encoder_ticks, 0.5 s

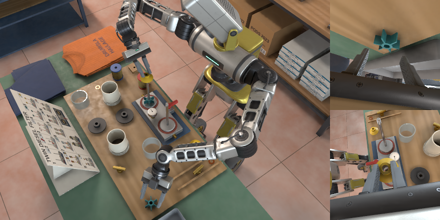R joints 112 79 -91 126 129 -69 145, 336 -176 263, 9 66 -74, 99 -14 0, 24. L joints 92 27 -112 76 -126 61 -94, 647 203 64, 60 23 -77, -35 94 1, 66. Torso joints 341. Base. Camera 849 550 1262, -37 -43 -82, -74 67 -2
3321,2950,1015,3485,3515,1267,3702,24,3099,2357,773,2913,620,2741,979,66,341,0,0,2048

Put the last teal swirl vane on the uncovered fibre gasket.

3321,2950,1015,3484,3515,1267,3702,19,3061,2344,760,2893,579,2715,1014,50,341,0,0,2048
